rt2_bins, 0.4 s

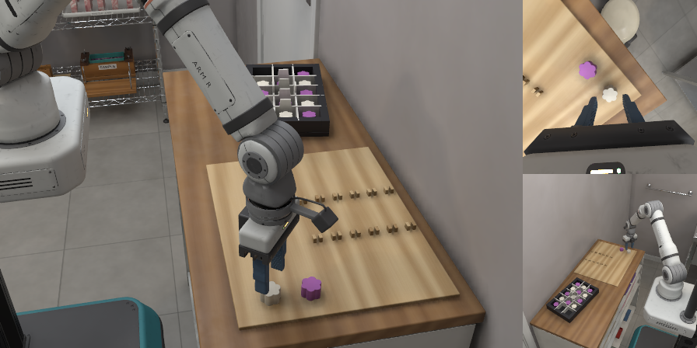R 463 -421 62, -1 0 -100, -61 -79 1, 46. Base. Camera 325 -1080 723, 15 80 -57, 98 -19 -1

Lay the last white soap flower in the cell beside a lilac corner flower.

0 129 128 113 128 128 128 148 128 128 128
